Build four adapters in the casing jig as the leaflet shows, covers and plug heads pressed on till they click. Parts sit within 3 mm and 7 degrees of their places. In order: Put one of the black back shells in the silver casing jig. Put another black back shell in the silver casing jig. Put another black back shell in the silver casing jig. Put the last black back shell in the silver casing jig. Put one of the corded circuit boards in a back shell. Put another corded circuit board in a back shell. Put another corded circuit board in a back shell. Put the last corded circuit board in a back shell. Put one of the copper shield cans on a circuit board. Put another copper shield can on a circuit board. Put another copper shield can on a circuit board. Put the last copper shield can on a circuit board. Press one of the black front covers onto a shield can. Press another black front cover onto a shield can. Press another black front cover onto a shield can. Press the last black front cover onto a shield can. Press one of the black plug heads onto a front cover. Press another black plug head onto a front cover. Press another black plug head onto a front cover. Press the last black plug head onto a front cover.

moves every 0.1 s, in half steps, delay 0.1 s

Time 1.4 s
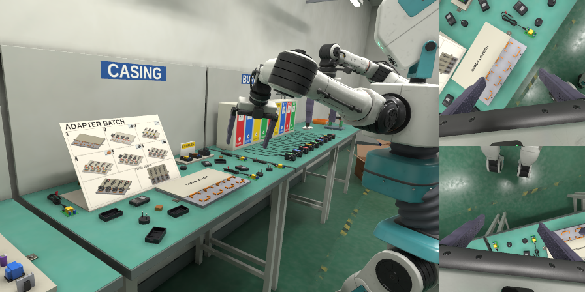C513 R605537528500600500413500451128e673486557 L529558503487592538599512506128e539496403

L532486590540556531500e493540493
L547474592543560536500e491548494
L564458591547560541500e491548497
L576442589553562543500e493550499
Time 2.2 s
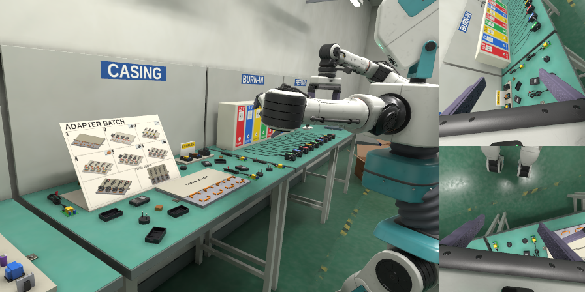C513 R605537528500600500413500451128e673486557 L550538539501536593548581468128e535515402

Re500502500 L472440537540518562500e496528510
L476452530536516563500e493518510
L490454527537520573500e492518514
L504474521530522572500e492518517
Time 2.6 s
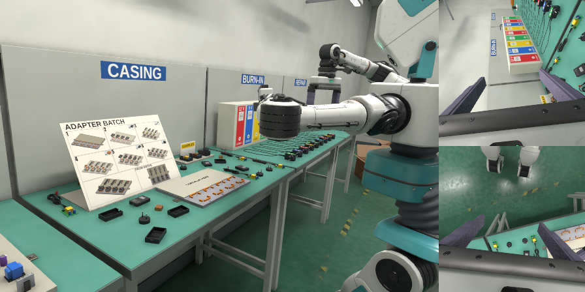C513 R605537528500600500413500451128e673486557 L546526546505508600500600492128e534521404

L518492515525524572500e490512518
L531506514520526573500
L540522508519528575500
L548538502518532576500e490506524
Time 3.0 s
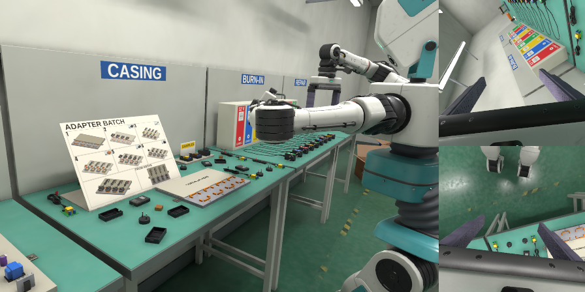C513 R605537528500600500413500451128e673486557 L551525550523498597448585514128e533523408

L554544494515536579500e490496524
L561532481518542585500e492488520
L565520466523546588500e493482513
L563512453526550590500e496482510
